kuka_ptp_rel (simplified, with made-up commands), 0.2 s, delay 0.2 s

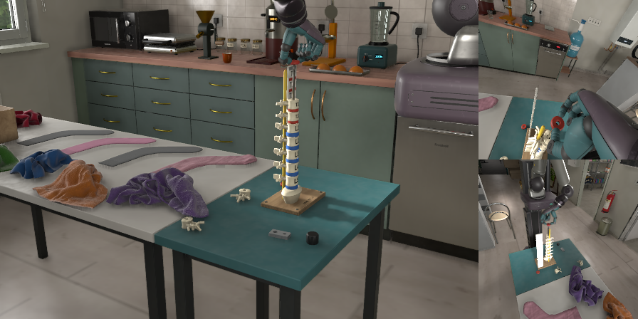R joints -5 23 5 119 129 -60 -14, 437 -84 364, 30 -15 -94, -44 -90 0, 11, tips 18 28 107, 18 64 108, 6 44 66, -10 42 59, -21 41 53. Torso joints 792. Base. Camera -64 1127 561, 45 -83 -32, -88 -47 -1

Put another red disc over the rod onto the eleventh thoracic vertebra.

PTP_REL {A1 -0.32, A2 2.59, A3 -0.39, A4 0.22, A5 -1.46, A6 1.78, A7 2.57}
GRIP(8.1)
